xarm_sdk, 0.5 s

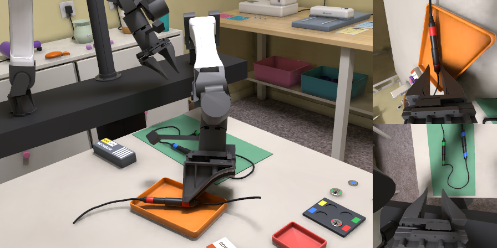R 258 65 925, 35 28 -89, -12 -93 -34, 34. L 595 -130 785, 48 -51 -71, -53 47 -70, 26. Camera 1154 -473 1259, -76 49 -43, 57 82 -8
right.set_servo_cartesian([257.7, 65.2, 924.9, -159.1, -17.3, -13.7])
right.set_gripper_position(383)
left.set_servo_cartesian([595.1, -130.1, 785.1, -135.5, -2.4, -133.9])
left.set_gripper_position(292)

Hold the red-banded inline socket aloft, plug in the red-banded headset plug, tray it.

right.set_servo_cartesian([257.7, 65.3, 924.9, -159.0, -17.3, -13.6])
left.set_servo_cartesian([557.7, -103.7, 840.2, -136.2, -2.6, -133.9])
left.set_gripper_position(564)
